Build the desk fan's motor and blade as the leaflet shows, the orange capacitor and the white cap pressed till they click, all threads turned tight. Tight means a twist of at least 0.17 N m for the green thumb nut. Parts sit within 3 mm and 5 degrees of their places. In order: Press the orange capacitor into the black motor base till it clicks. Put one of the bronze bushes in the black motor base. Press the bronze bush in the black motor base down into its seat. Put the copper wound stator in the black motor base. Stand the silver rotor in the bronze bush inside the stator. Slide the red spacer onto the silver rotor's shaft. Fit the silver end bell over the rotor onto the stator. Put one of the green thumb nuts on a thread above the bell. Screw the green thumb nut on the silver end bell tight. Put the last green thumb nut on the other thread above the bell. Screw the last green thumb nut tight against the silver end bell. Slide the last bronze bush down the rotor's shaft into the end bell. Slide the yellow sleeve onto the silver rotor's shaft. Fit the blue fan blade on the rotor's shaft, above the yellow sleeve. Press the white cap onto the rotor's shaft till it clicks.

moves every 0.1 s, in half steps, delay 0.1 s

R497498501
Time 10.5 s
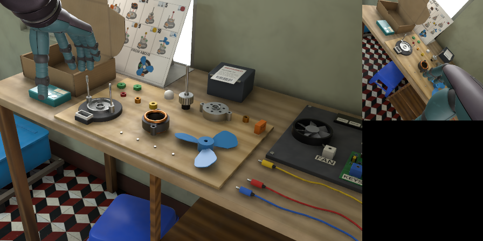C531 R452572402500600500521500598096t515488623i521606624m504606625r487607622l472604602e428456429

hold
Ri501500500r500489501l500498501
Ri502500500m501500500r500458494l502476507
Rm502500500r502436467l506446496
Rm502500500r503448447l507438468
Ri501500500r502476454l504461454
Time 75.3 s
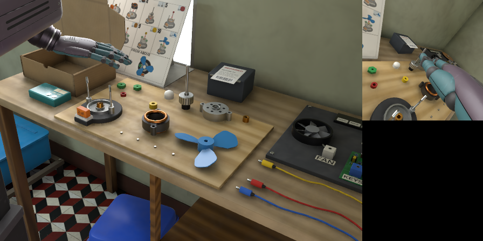C531 R447614497532594512594467508013t559594583i520620617m504623622r483630610l459615593e407487480

Rt468457502i497428508m502420457r507410463l518423481
Rt471464493i500459498m502460455r505445451l514441460
Ri501488498m501491477l510476460
Rt491489497i500497499r501498490
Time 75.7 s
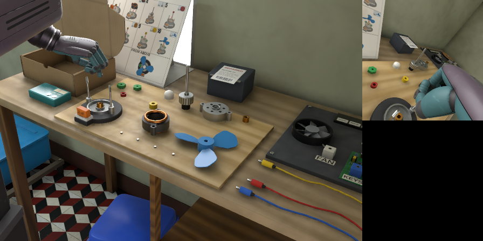C531 R447614497532594512594467508000t526547584i517552626m506543579r490540572l477538563e407487480

Rt496497497i501496499m500500495r500500494
Rt499499501i500499500m500500496
Rt498497517i500515503m500501508
Rt495479538i501536504m499512532
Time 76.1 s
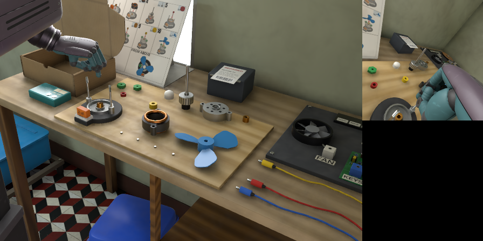C531 R447614497532594512594467508000t523545591i517556627m506543581r490540567l477538560e407487480

Rt493455540i505549500m499542547r500500499l501501499
Rt493449525i505543497m500555539
Rt496460505i506526495m502550518
Rt498480497m502529502l501500500
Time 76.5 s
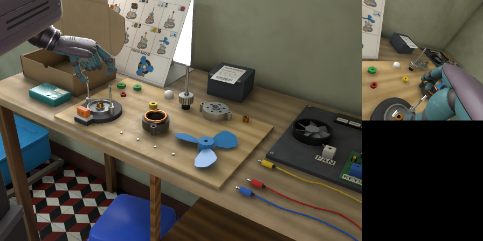C531 R447614497532594512594467508092t516493624i523602626m506599626r490540566l478539559e407487480

Rm501512499
hold
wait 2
R502498496499488502500t500515502i500493500m500491500
R502498496494478504500t500517502i500490500m500488500e483494494
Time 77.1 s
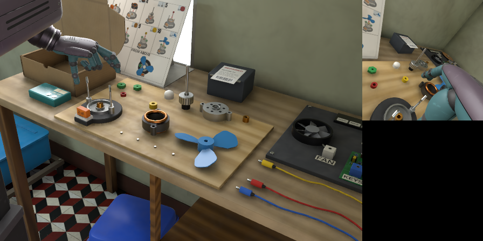C531 R447614497532594512594467508096t515488623i524602625m506606625r490540566l479539560e406487480

R504498497491466505500t500516501m500488500
R504498497489460506500t500511500i500491499m500488500
R505498498489456506500t500511500i500489500m500488500
R503498499488456507500t500514500i500489500m500488500
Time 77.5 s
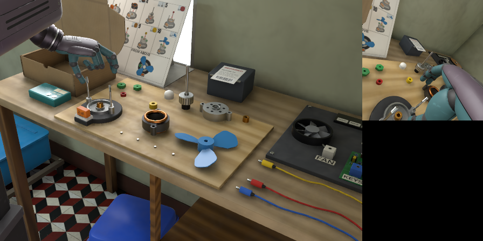C531 R447614497526596513590471532064t515509625i523587625m506588625r490540566l479539560e403485479

R503498499488456507500t500513500i500488500m500488500
R503496499488456507500t500510500i500488500m500488500
R504498497489454506500t500498500i500499500m500498500
R504498497487454505500t501511497i500494499m500494498r500501498l500500499
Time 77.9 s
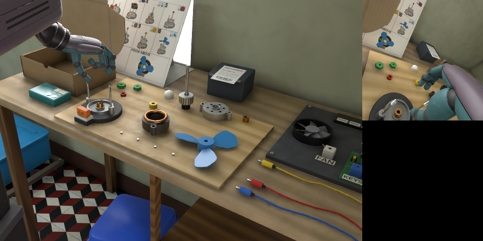C531 R447613497519597512580478556038t515521625i524574626m506575625r490540566l479539560e404483479

R504498497489454506500t500503500i500496500m500495500r500501500l501500500
R504498500488456507500t501516496i499490498m500491498r500500499l500500499
R504498500488456507500t503529490i498483496m499485495r500500497l500500498
R504498500488454507500t500504499i500497499m500497499r500499500l500500501
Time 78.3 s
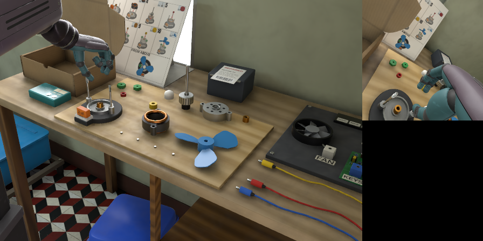C531 R447613497514599509565484575023t516531623i523568624m506569624r490540566l479539559e410481479

R503498499488454507500t499488503i501505502m500504502r500500501
R502498501488454507500t498479506
R502498501488454507500
R503498499489454506500
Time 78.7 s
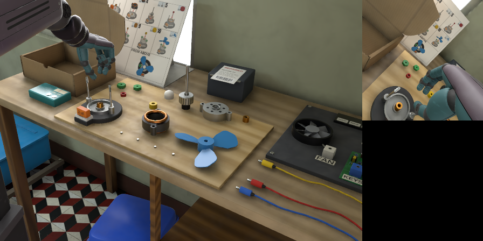C531 R447613498507600504540494591030t515525624i524569626m506570625r490540566l479539560e419478480

R503498499489454506500
R503498499488456507500
R504498502486456507500
R504498502486454507500
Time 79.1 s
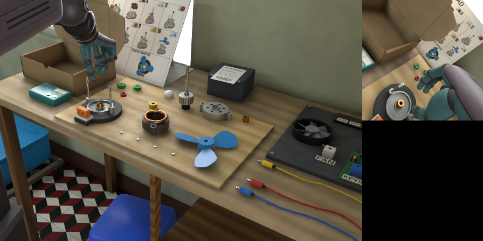C531 R447613498504600497515502599031t515524624i524570626m506570625r490540566l479539560e430475479

R502500501488454507500
R503504499489456506500
R501524498491468505500
R501546498494480504500
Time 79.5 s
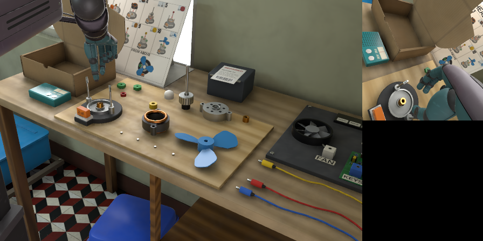C531 R447615498502600491489509599031t515524624i524570626m506570625r490540566l479539560e440474477

R501568498
R500580500
R501572498
R499556497
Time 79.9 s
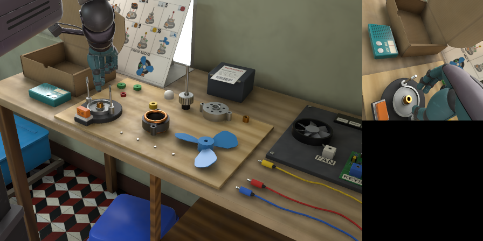C531 R447627498501599489485511598031t515524624i524570626m506570625r490540566l479539560e443486480

R499530497
R499514497
hold
hold
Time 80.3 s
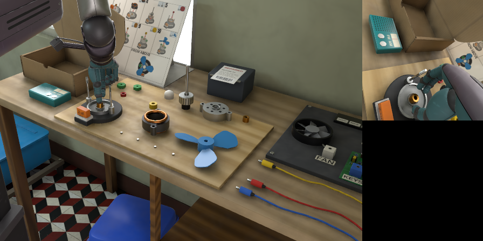C531 R447631498501599490486511598031t515524624i524570626m506570625r490540566l479539560e443490481

hold
R501510498t500505500i500494500m500496500
R500520500
R500526500t500505500i500494500m500496500
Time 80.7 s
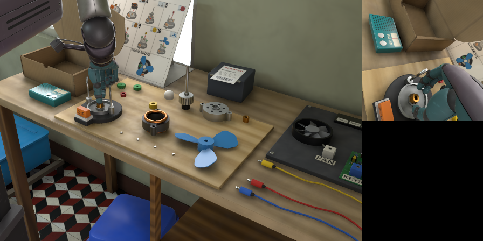C531 R447632498501599490486511598025t515527624i524566626m506567625r490540566l479539560e443491481

R501524498t500504500i500494500m500496500
R501516498t500504500i500494500m500496500
R501508498503500499500t500504500i500494499m500496500
Rt500504500m500495500
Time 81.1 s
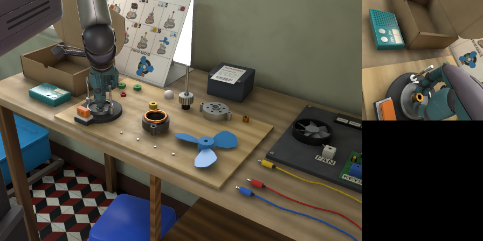C531 R447636498501599490486510598015t515532624i524559626m506563625r490540566l479539560e443495482

Rt500504500i500499499m500496500
Rt500499500m500495500
Rm500498500
Rt500506498i499497499l500500499
Rt501512497i499495499m500497498r500500497l500500497
Rt501513497l501500497
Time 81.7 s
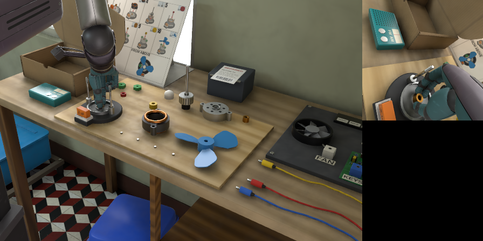C531 R447636498502600491486510598012t515532624i524558625m506559626r490540566l479539560e443495482

Rt501511497m500496498r500500497
Rm500495497r500500497l501501497
Ri499495498
R501498498m500494497r500500497
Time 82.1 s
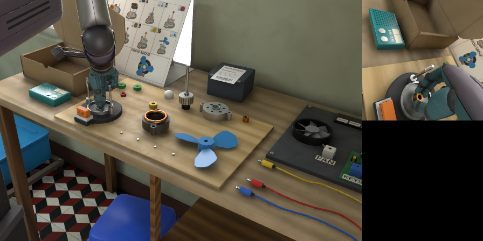C531 R447636498502600491486510599011t515534624i524558625m506560625r490540561l479540555e443495482

R501496498t500510497r500500497l500500498
R501494498t500511497l500500498
R501492498r500501497l500500498
Rt501512496i499494498m499493497l500501498
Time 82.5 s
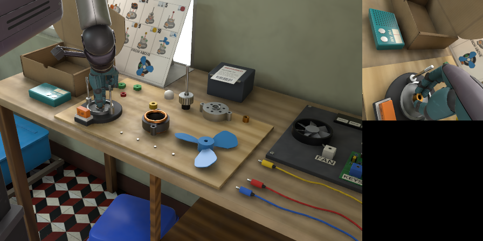C531 R447636498502600491486510599010t515534624i524559625m507560625r490540558l479540553e443495482

R499494497t502512496
Rr500501499
Ri498493498l500501499
hold
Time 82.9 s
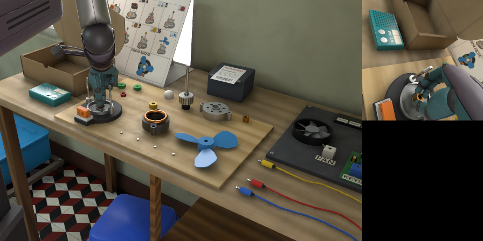C531 R447635498502600491486510598009t515535624i524559625m506558624r490542557l478541551e443494482

Rr499501499
hold
Rt502512496r499501499
R501498498500498500500t502513496i499492497
R501494498502498501500r500501500
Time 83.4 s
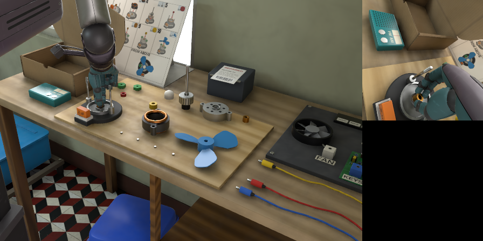C531 R447635498502600491486510598009t515535624i524559625m506558624r490542556l478542551e443494482

R502492496506494501500
R501492494513492501500
R502492492518488500500
R502494492522486499500
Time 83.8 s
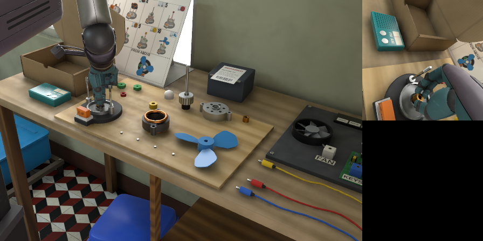C531 R447634498502600496481504598009t515534624i524558625m506558624r490543556l478542551e444495482

R502496492524484500500
R502498492526482501500
R502498492524484500500
R502500492522484501500
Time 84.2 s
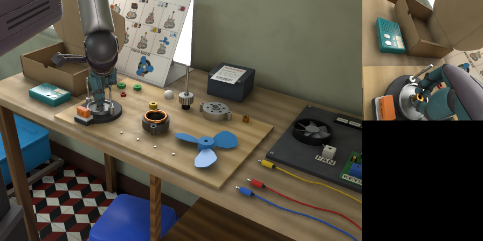C531 R447633497501599511472490595009t515534624i524558625m506558624r490543556l478542551e446499482

R501500494518488500500
R501500494515490500500
hold
hold
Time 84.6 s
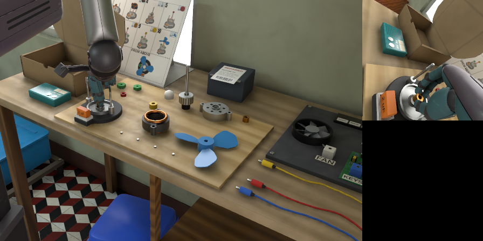C531 R447633497501598519466482592009t515534624i524558625m506558624r490543556l478542551e448503481

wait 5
R499500497
hold
hold
R499500497
R499504497499500497500
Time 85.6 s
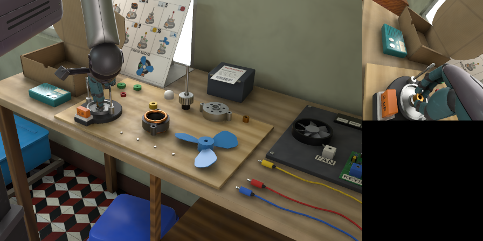C531 R447634497500598520466481592009t515534624i524558625m506558624r490543556l478542551e448504481

R498506499
R500506500
R501506498
R501504498
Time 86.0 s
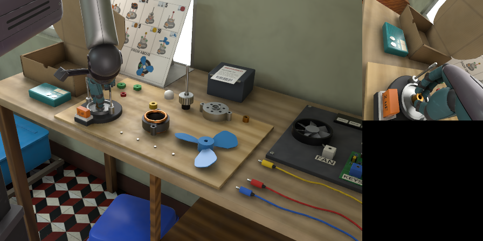C531 R447635497501598520465482592009t515534624i524558625m506558624r490543556l478542551e448504481

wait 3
Rt501506498i499496498m500498499
Rt500501500i500500501m500499500
Rt500498500i500502500m500502500
Rt500496500i500504500m500504500
Rm500504500
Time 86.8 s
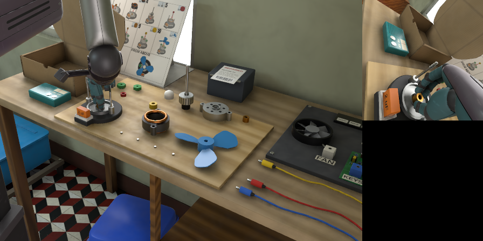C531 R447635497501598520465482592015t515531624i524561625m506561624r490543556l478542551e448505481

hold
Ri500502500m500502500r500498503l501498502
Rr500497504l501498503
R501498498m500501500r500498506l501498506
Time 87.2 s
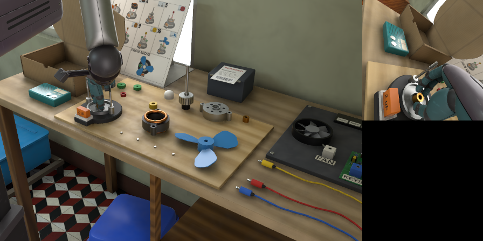C531 R447635497501598520465482592018t515530624i524563625m506563625r490541558l479540553e448505481

R501494498l500500504
R501490498495506502500i499501500l500499503
R500484500489514504500r500500502l500500502
R499484502484520506500r500500502
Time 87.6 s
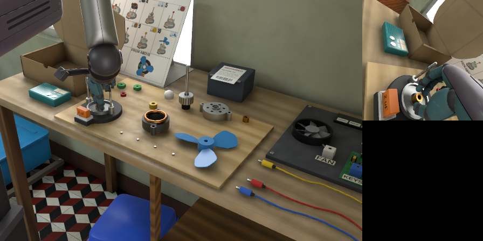C531 R447634497501598517468484593019t515530624i524564625m506563625r490540563l478539557e448503481

R499486502480522506500r500500502l501500502
R501488503482520505500r500500502
R502492501485514504500r500500502
R502496501490510502500l500500501
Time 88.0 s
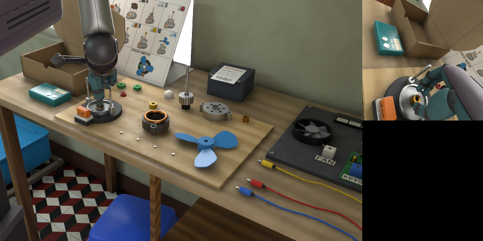C531 R447632497499600506480494598019t515530624i523564625m506564625r490540566l479539559e447497481

hold
hold
R499498497
hold
hold
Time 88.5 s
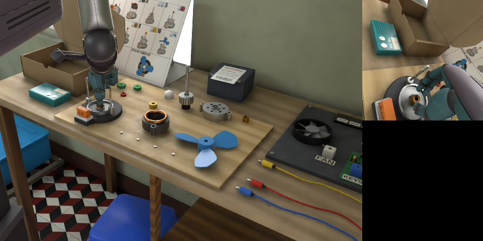C531 R447632497499600505482495598019t515530624i523564625m506564625r490540566l479539560e447496481

Rt500504500i500496500m500496500
R500500496
Rt500504500i500496500
R500502496t500504500i500496500m500496500
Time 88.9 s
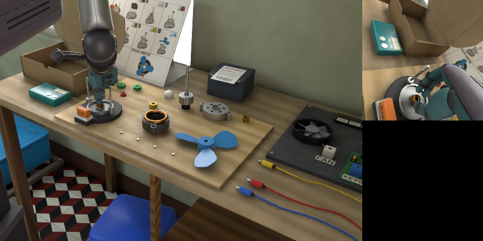C531 R447632497499600505482495598012t515534624i523560625m506560625r490540566l479539560e447496481

R501502498t500504500i500496500
R501502498i500496500m500496500
R501504498t501504499m500499500
R501506498t502516494i499492497m500493497r500500498l500500498
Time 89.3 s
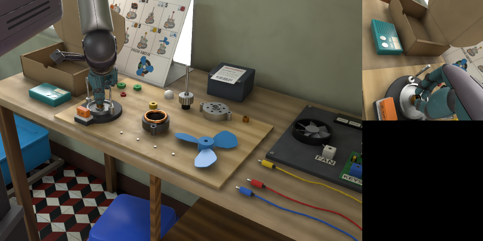C531 R447633497499600505482495598003t515538624i523556625m506556625r490540566l479539560e447496481

R501508498t501505498i500498499m500498499r500499500l501500500
R501510498t501512495i499494497m500494497r500500498l500500498
R501510498t502520491i498489495m499493496r500500497l501500497
Rl501500497
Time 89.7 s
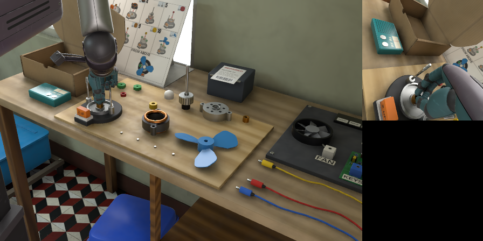C531 R447634496499600505482495598000t515543622i524555624m505551622r490540563l479539557e447497481

Rt503521491i497489496m500494497r500500497l501501497
Rt503518492r500500497l501501498
Rt503516492i497490496m500496498l500500498
Rt503513495i498492497m500497499r500501497l500500498
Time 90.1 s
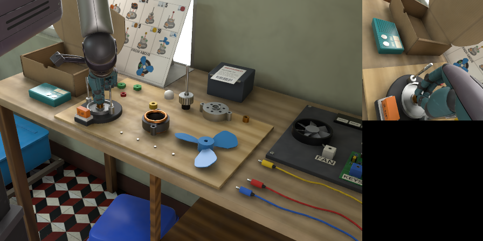C531 R447634496499600505482495598000t514544622i524555625m506551622r490540560l479540554e447498481

R502506501t502508497i499494498m500499500l500500498
R502510501t502507497i499495498r500501497l500501498
R502514501t502505498m500500501
R502518501t502504499i499497499m500501501r500501498l500501499
R502520501t502505498l500501499
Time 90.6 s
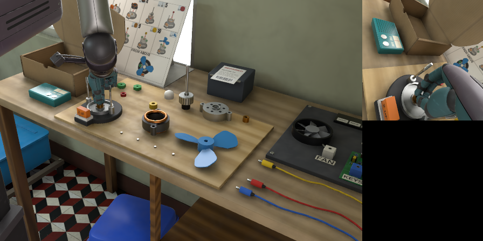C531 R447634497499600505482495598000t514543622i524554624m506550622r490541557l479541552e447498481

Rt502507498i499497499r499501499
Rr499501499
Rt502508497m500502501
hold
hold
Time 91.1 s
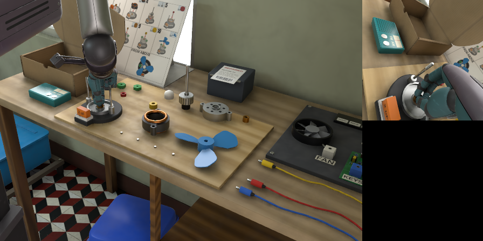C531 R447635497499600505482495598000t515542622i524553624m506549621r490542556l478542551e447499481

R504516500499498502500t502509497i499497499r500501500e504516500
R508518502499498506500t502511496i499496499m500501501e510520498
R510520502498498508500t502512495i498496498m500500501e520520496
R510520502498500508500
